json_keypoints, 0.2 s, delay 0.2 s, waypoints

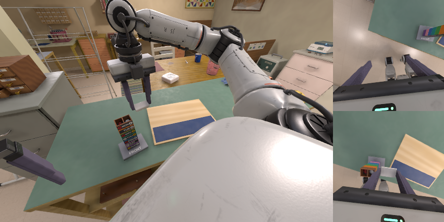R 424 -246 221, 0 -1 -100, -29 -96 1, 57. L 350 106 225, 0 0 -100, 0 -100 0, 128. Base. Head -48 43. Camera 125 -62 495, 48 -54 -68, -75 -66 0
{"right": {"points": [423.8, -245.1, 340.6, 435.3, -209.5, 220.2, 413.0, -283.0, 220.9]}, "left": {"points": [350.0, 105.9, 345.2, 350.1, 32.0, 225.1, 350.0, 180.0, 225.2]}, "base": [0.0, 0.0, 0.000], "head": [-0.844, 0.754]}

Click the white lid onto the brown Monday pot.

{"right": {"points": [425.3, -192.8, 352.6, 437.8, -160.9, 232.7, 413.8, -224.3, 232.5]}, "left": {"points": [350.1, 106.1, 344.7, 350.1, 32.1, 224.8, 350.0, 180.1, 224.7]}, "base": [-0.4, 0.0, 0.000], "head": [-0.843, 0.754]}
